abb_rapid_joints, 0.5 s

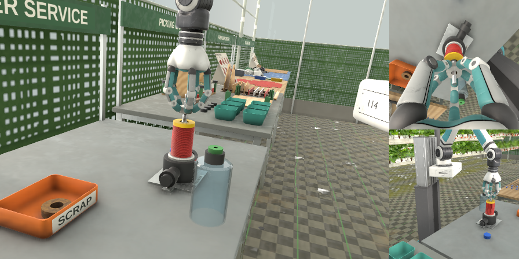R joints 38 29 106 0 45 -169, 470 -318 197, -1 0 -100, -66 75 1, 27, tips 0 -21 146, 19 -6 147, 13 18 147, -12 18 146, -20 -6 146. Torso joints 716. Base. Camera 545 454 353, -13 -96 -27, -99 11 9
MoveAbsJ [37.7,29.5,106.0,-0.2,44.7,-169.2], vmax, fine, tool0;
g_MoveTo 26.7;
Set_thumb [0.0,-21.1,146.1];
Set_index [19.3,-6.2,146.5];
Set_middle [12.6,17.8,146.5];
Set_ring [-11.7,17.5,146.0];
Set_little [-19.7,-6.0,145.8];
Set_torso [715.9];
Set_base [0.0,0.0,0.0];

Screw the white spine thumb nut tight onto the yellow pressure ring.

MoveAbsJ [37.7,30.2,105.9,-0.2,44.2,-169.1], vmax, fine, tool0;
g_MoveTo 11.8;
Set_thumb [0.0,-0.6,133.7];
Set_index [-9.5,3.7,125.7];
Set_middle [-1.4,-10.2,126.5];
Set_ring [2.3,-7.5,128.0];
Set_little [5.2,5.0,129.8];
Set_base [-0.1,0.0,0.0];
